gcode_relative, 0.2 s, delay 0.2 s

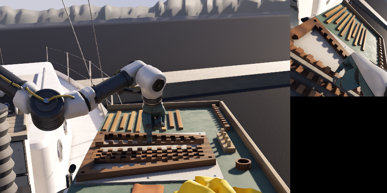R 463 -499 45, -12 -13 -98, 67 72 -17, 4, tips 15 33 124, 16 60 125, 7 45 63, -10 42 56, -22 42 51. Base. Camera -316 -1382 448, 64 74 -21, 75 -66 -5

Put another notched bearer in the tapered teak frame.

G91 G1 X-1.6 Y-1.6 Z-3.4 A2.2 B-2.3 C0.0 S0.0
